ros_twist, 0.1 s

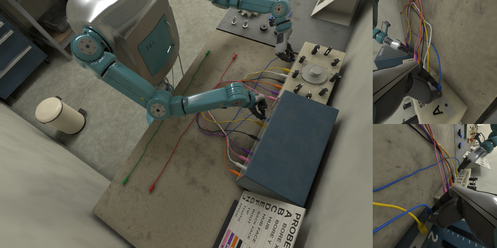R 658 -28 52, 62 -19 -76, 7 98 -20, 1, tips 16 35 124, 16 56 126, 6 45 63. L 657 311 52, 73 12 -68, 2 98 19, 0, tips 13 -37 124, 17 -58 126, 7 -45 63. Base. Camera 637 -437 821, -30 26 -92, 85 51 -13

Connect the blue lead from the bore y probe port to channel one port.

right_twist: {linear: {x: 0.005, y: -0.002, z: -0.003}, angular: {x: 0.62, y: 0.02, z: 0.01}}
right_gripper: {position: 0.000}
right_thumb: {thumb_x: 0.000, thumb_y: 0.000, thumb_z: 0.000}
right_index: {index_x: 0.000, index_y: 0.000, index_z: 0.000}
right_middle: {middle_x: 0.000, middle_y: 0.000, middle_z: 0.000}
left_twist: {linear: {x: -0.002, y: 0.003, z: 0.008}, angular: {x: -0.63, y: 0.02, z: -0.02}}
left_gripper: {position: 0.000}
left_thumb: {thumb_x: 0.000, thumb_y: 0.000, thumb_z: 0.000}
left_index: {index_x: 0.000, index_y: 0.000, index_z: 0.000}
left_middle: {middle_x: 0.000, middle_y: 0.000, middle_z: 0.000}
cmd_vel: {linear: {x: 0.000, y: 0.000}, angular: {z: 0.00}}
